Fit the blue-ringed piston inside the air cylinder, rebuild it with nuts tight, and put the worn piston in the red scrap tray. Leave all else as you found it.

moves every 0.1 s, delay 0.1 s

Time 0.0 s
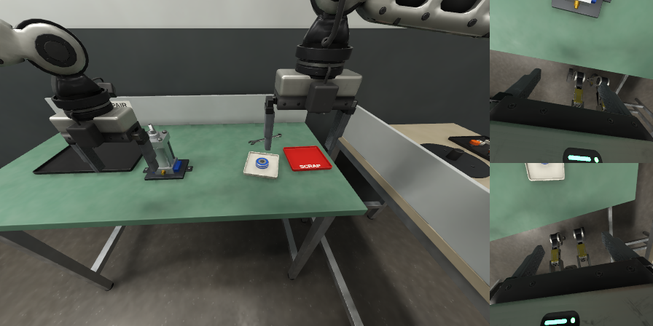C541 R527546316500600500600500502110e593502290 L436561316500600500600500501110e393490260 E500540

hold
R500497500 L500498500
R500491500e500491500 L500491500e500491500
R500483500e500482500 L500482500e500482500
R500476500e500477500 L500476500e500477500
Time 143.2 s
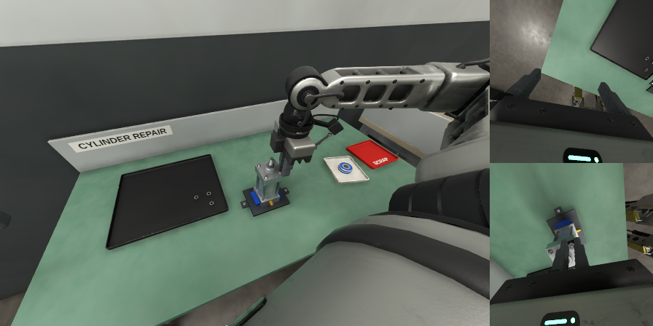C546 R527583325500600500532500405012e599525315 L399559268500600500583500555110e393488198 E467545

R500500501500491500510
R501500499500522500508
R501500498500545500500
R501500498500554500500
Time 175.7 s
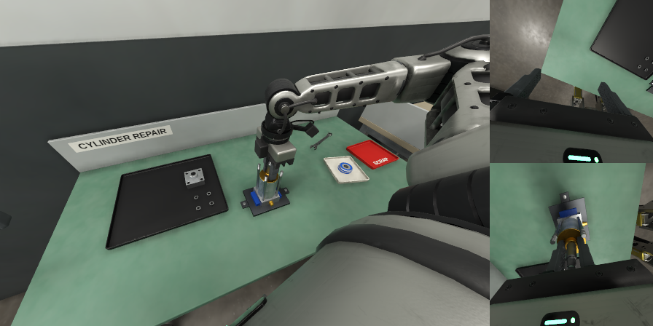C546 R518589327500600500536500407024e589522323 L399560268500600500583500555110e393488198 E467545

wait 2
R500486500
R500472500
R500465500
R500465500
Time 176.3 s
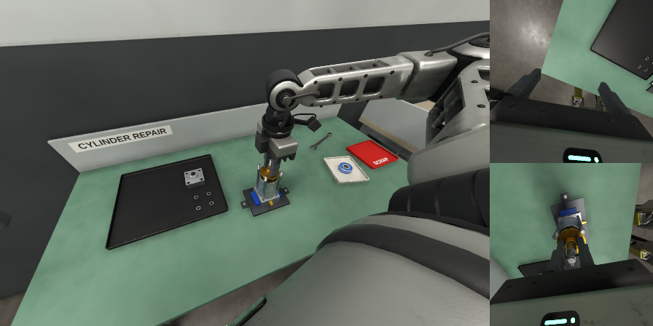C546 R518584327500600500536500407023e590521322 L399560268500600500583500555110e393488198 E467545

R500465500
R499466500e498486498
R494472499e493485501
R487481497
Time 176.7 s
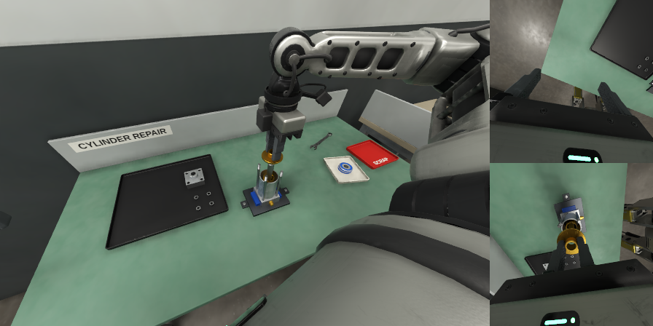C546 R518569327500600500536500407023e590516321 L399559268500600500583500555110e393488198 E467545

R478497495
R468512493
R458523491
R451529490
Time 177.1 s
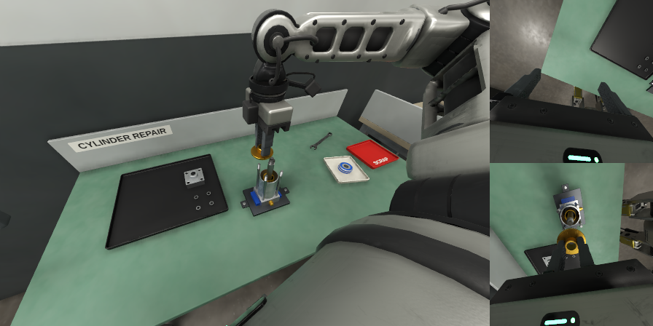C546 R509566325500600500536500407023e581511325 L399559268500600500583500555110e393488198 E467545

R447531489e441494518
R446532488
R446532488
R445532488
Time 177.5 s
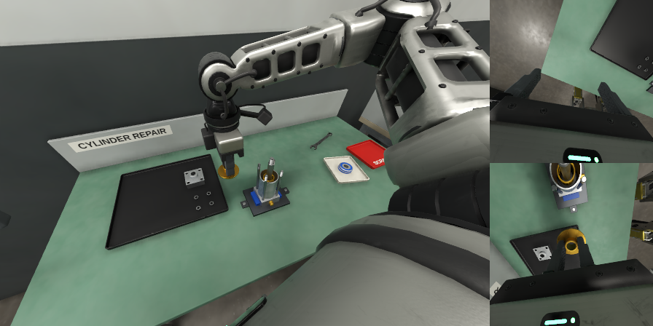C546 R487580320501600500536500407023e556509333 L399559268500600500583500555110e393488198 E467545

R445532488
R445532488
R446531489
R449530490e446520486
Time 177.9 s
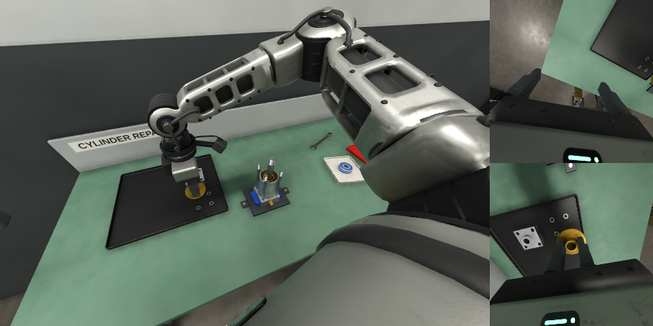C546 R464594315501600500536499407023e530516333 L399559268500600500583500555110e393488198 E467545

R458527491
R468524494
R481524497
R490525499
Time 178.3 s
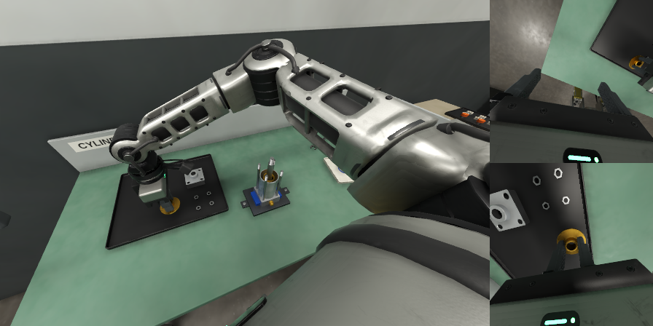C546 R447604311501600500536499407023e511524327 L399559268500600500583500555110e394488198 E467545

R496522500
R499517501
R500509501
R501503500500500500513
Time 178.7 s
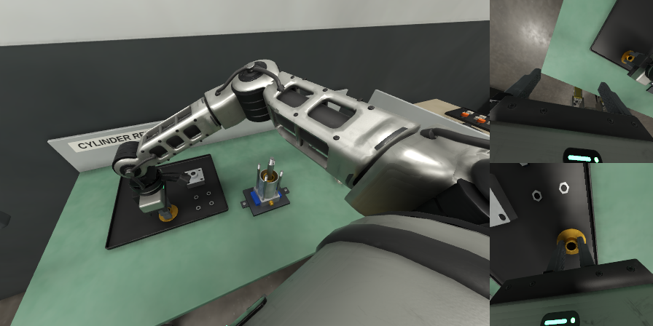C546 R443614310500600500536500407023e507531325 L399559268500600500583500555110e393488198 E467545

hold
hold
hold
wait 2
R500487500
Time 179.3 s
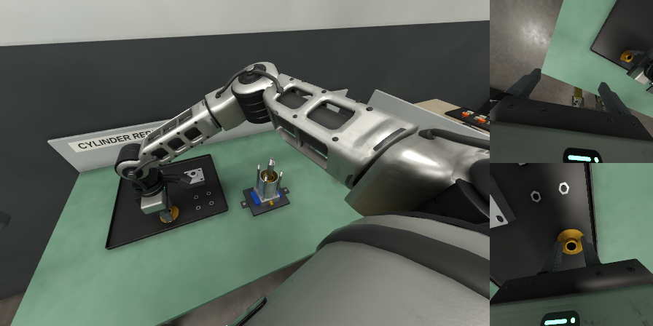C546 R443616310500600500536500407036e507531326 L399559268500600500583500555110e393488198 E467545

R501473500
R506465501
R514464503500500500496
R529467507
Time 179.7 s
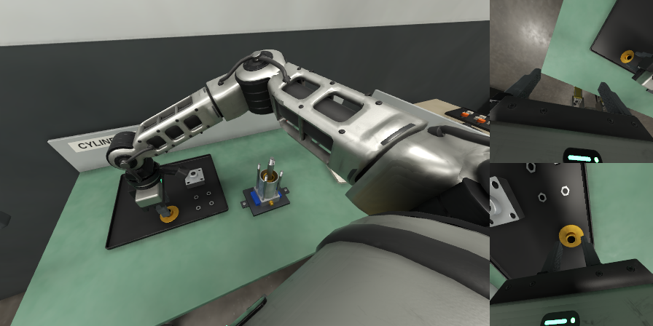C546 R444608310500600500536500407036e510526327 L399559268500600500583500555110e393488198 E467545

R544471510
R553473511e552477513
R555473512e556478509
R556473512
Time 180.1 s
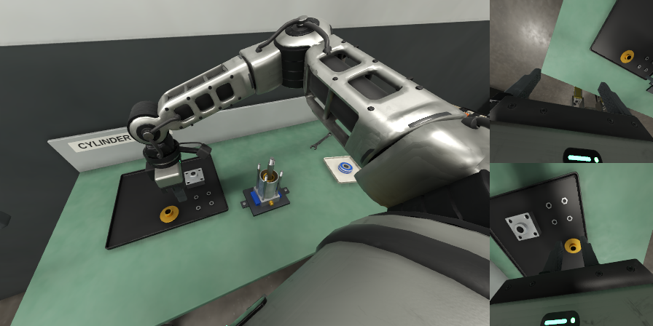C546 R458594314499600500536500407032e527516332 L399559268500600500583500555110e393488198 E467545

R557473512
R558473512
R557473513
R557473513
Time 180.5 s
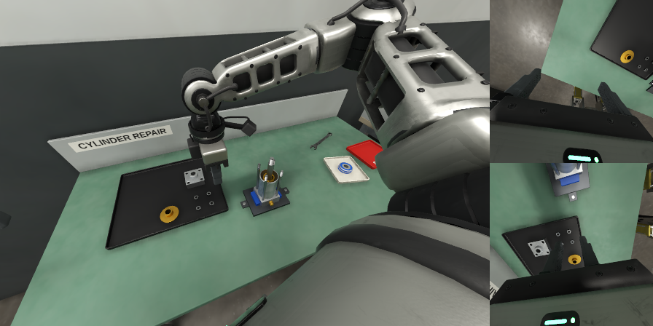C546 R485581320499600500536500407032e555510333 L399559268500600500583500555110e393488198 E467545

R556473512e561503480
R550476511e553505478
R543482509
R532495507
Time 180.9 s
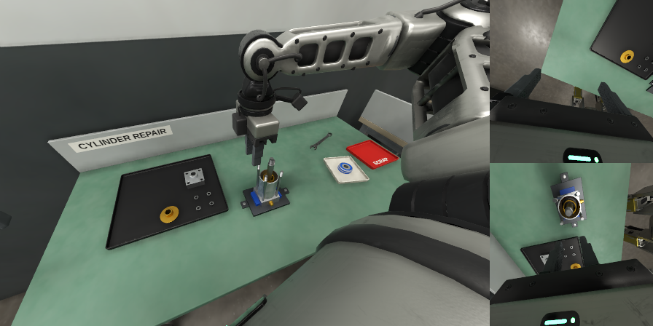C546 R508570325499600500536501407032e581512326 L399559268500600500583500555110e393488198 E467545

R521509505
R511525503
R504535501
R501537501
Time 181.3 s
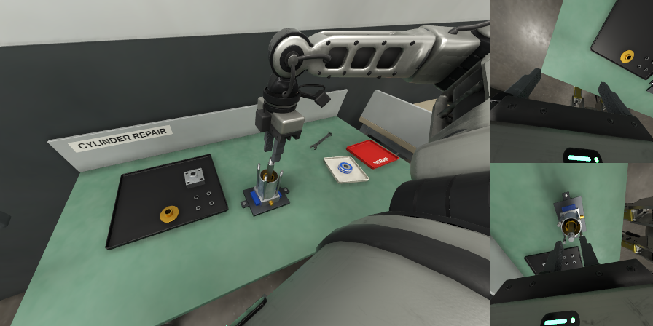C546 R518573327500600500536500407032e590517321 L399559268500600500583500555110e393488198 E467545

R500534501
R500526500
R500518500
R499509500
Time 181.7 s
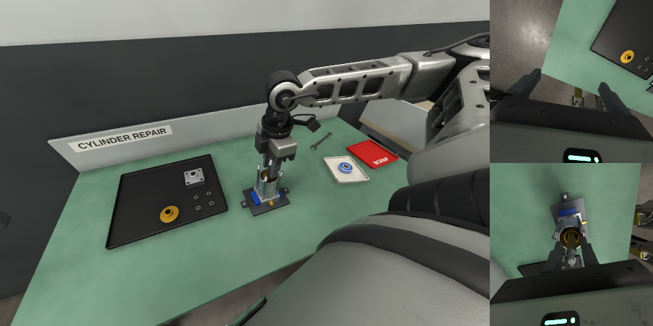C546 R518587327500600500536500407032e589521322 L399559268500600500583500555110e393488198 E467545

R500503500500500500468
hold
R500500500
hold
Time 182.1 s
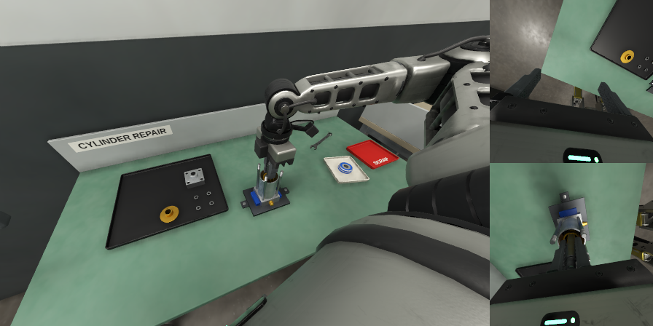C546 R518589327500600500536500407015e589522323 L399559268500600500583500555110e393488198 E467545

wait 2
R500487500
R500474500e502490497
R500466500
R500464500
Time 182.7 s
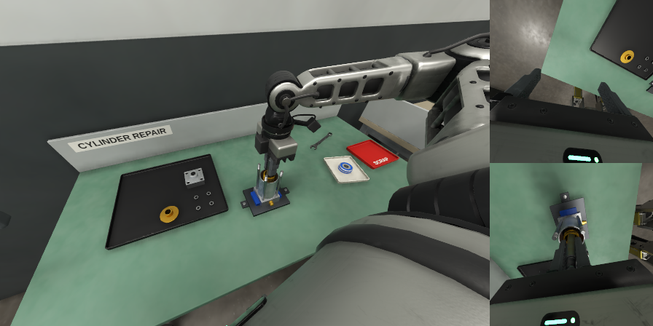C546 R518584327500600500536500407016e590521322 L399559268500600500583500555110e393488198 E467545

R500464500
R500465500
R499465500
R499465500
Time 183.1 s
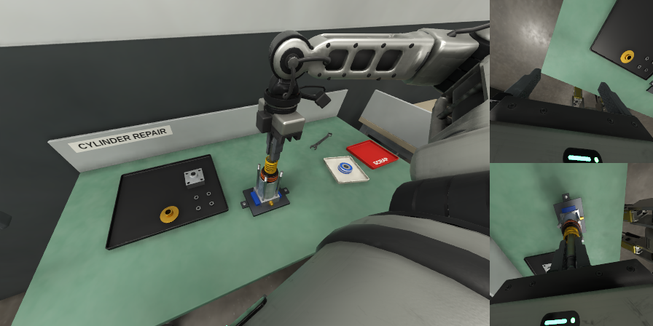C546 R518572327500600500536500407016e590517321 L399560268500600500583500555110e393488198 E467545

R499466500
R497469501e495486499
R489478503e489484503
R479490506e481485508
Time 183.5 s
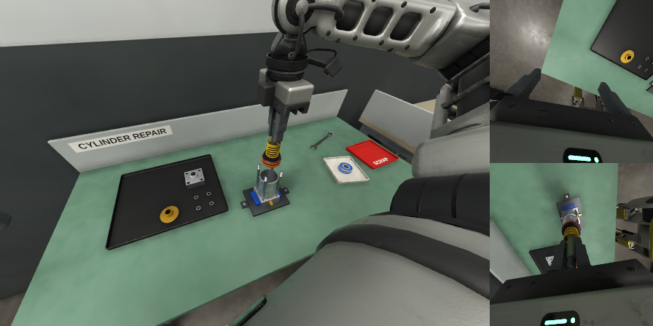C546 R518555328500600500536500407016e589512321 L399559268500600500583500555110e393488198 E467545

R468504509e472487513
R460514512e463489516
R452519514e455490517
R447521516
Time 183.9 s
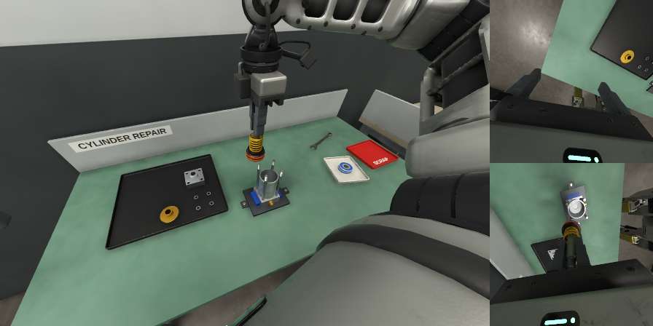C546 R505556331500600500536499407016e577506326 L399559268500600500583500555110e393488198 E467545

R445522516
R444522516
R444522517
R445522517
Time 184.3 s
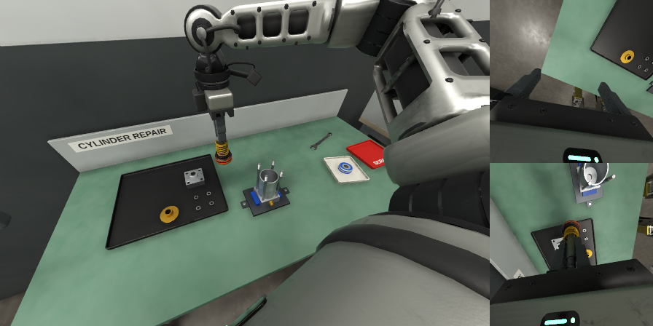C546 R482566338501600499536499407016e553505332 L399559268500600500583500555110e393488198 E467545

R450520515
R456518513
R468518509
R480520506
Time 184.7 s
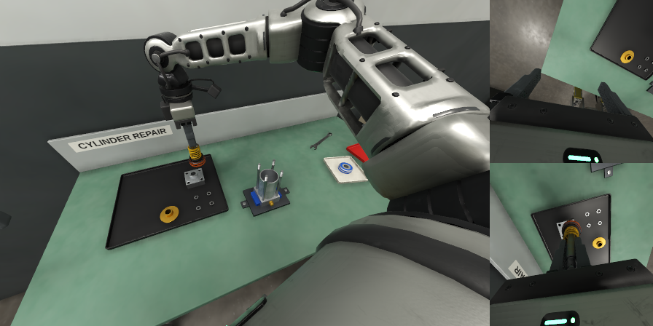C546 R460575344501600499536499407016e531511332 L399559268500600500583500555110e393488198 E467545

R490519504
R496517502
R499510500
hold
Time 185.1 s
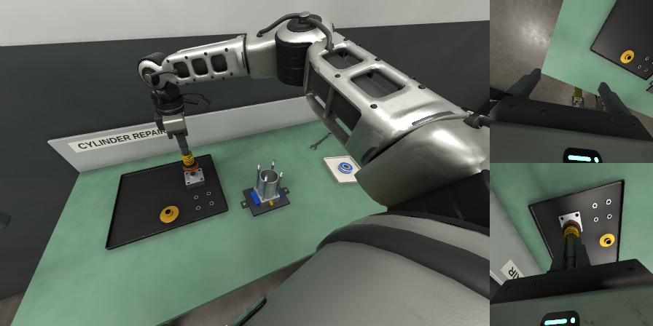C546 R454584345500600500536500407016e524516332 L399559268500600500583500555110e393488198 E467545

R501498500
hold
hold
hold
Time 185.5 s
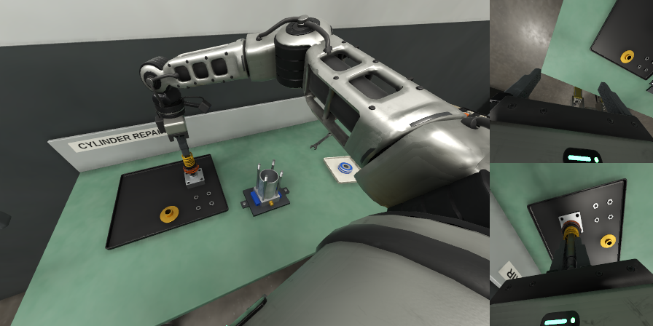C546 R454584345500600500536500407016e524517332 L399559268500600500583500555110e393488198 E467545

hold
R500500500
R500502500
R500503500e499498499
R500503500
R500503500
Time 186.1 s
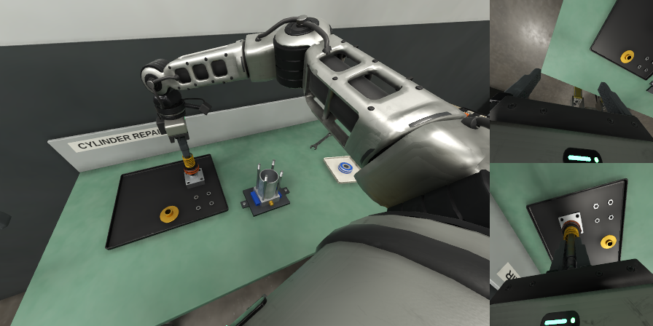C546 R455586345500600500536500407016e524517332 L399559268500600500583500555110e393488198 E467545

R500504499
R500504500
R500503500
R500503500
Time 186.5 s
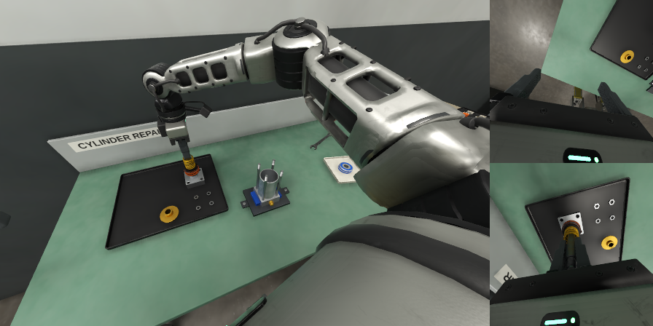C546 R454588345500600500536500407016e524517332 L399559268500600500583500555110e393488198 E467545

R500503500
R500502500
hold
hold
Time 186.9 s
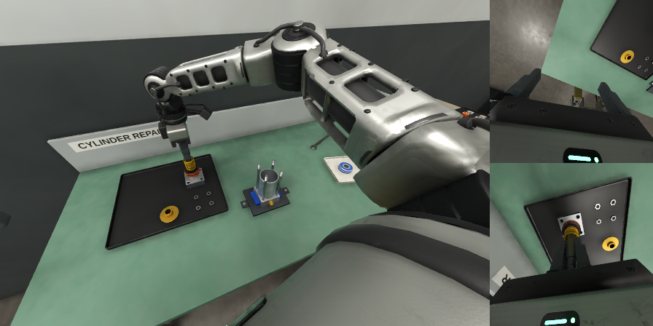C546 R454589345500600500536500407016e524518332 L399559268500600500583500555110e393488198 E467545

R500499499
hold
R500500500500500500517
hold
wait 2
